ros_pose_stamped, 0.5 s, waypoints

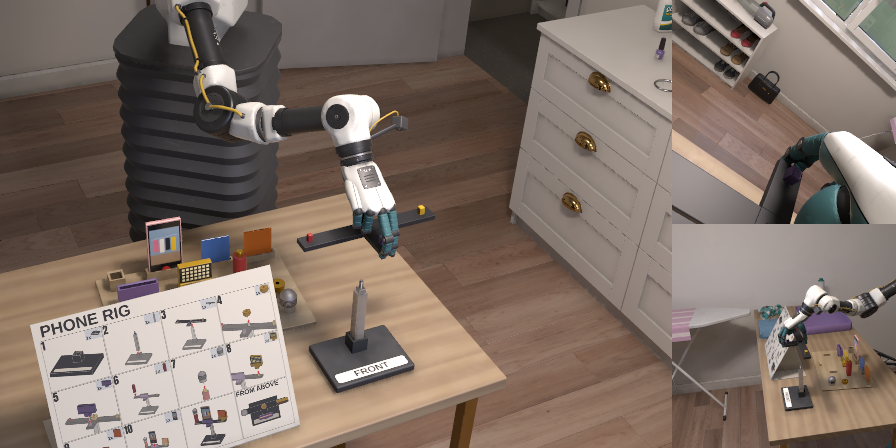R 494 -634 304, 0 0 -100, 62 -79 0, 82, tips 15 -2 125, 24 95 125, 6 95 125, -10 43 56, -22 41 51. Base. Camera 659 -2099 1373, -13 80 -58, 98 20 5
pose: {position: {x: 0.4942, y: -0.6336, z: 0.3040}, orientation: {x: 0.945, y: 0.328, z: 0.001, w: 0.001}}
gripper: {position: 0.0819}
thumb: {thumb_x: 0.0146, thumb_y: -0.0018, thumb_z: 0.1248}
index: {index_x: 0.0238, index_y: 0.0950, index_z: 0.1255}
middle: {middle_x: 0.0059, middle_y: 0.0953, middle_z: 0.1254}
ring: {ring_x: -0.0104, ring_y: 0.0430, ring_z: 0.0560}
little: {little_x: -0.0219, little_y: 0.0414, little_z: 0.0510}
base: {forward: 0.0000, left: 0.0000, turn_left: 0.000}

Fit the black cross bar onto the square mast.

pose: {position: {x: 0.4909, y: -0.6396, z: 0.2266}, orientation: {x: 0.946, y: 0.323, z: 0.004, w: 0.003}}
gripper: {position: 0.0674}
thumb: {thumb_x: 0.0168, thumb_y: 0.0348, thumb_z: 0.1237}
index: {index_x: 0.0229, index_y: 0.0742, index_z: 0.1263}
middle: {middle_x: 0.0054, middle_y: 0.0776, middle_z: 0.1234}
ring: {ring_x: -0.0105, ring_y: 0.0433, ring_z: 0.0559}
little: {little_x: -0.0213, little_y: 0.0409, little_z: 0.0518}
base: {forward: -0.0001, left: 0.0003, turn_left: 0.000}
